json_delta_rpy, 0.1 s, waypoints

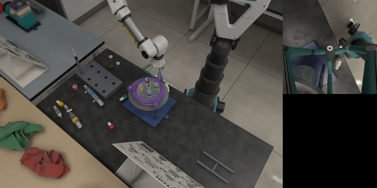R 150 -326 36, 0 0 -100, -21 98 0, 30, tips 0 -21 168, 18 11 168, -18 10 167. Base. Camera 988 -135 1130, -53 -19 -82, -30 95 -2

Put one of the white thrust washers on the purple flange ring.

{"arm": {"position": {"x": -0.3, "y": -0.2, "z": -21.6}, "rotation": {"roll": 0.0, "pitch": 0.2, "yaw": 0.8}, "thumb": {"thumb_x": 0.0, "thumb_y": -0.4, "thumb_z": 0.1}, "index": {"index_x": 0.1, "index_y": 0.1, "index_z": 0.2}, "middle": {"middle_x": -0.7, "middle_y": 0.0, "middle_z": 0.3}}, "base": {"forward": 0.0, "left": 0.1, "turn_left": 0.0}}
